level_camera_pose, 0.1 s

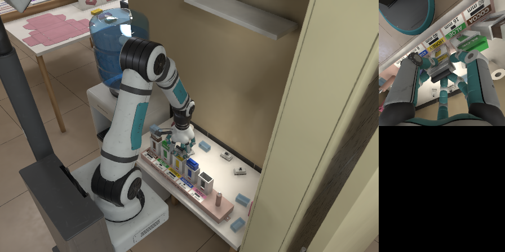R -9 1026 956, -3 100 2, 67 1 74, 32, tips 0 -26 145, 37 -11 146, 9 21 144, -9 21 144, -36 -11 145. Base. Camera 1185, 2 68 74, 100 -3 0
R498756489497600502567501574032t500500500i500500500m500500500r500500500l500500500 B500500500

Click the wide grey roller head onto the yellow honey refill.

R498756489497600502567501574066t500485501i510496500m515512502r485512502l489495501
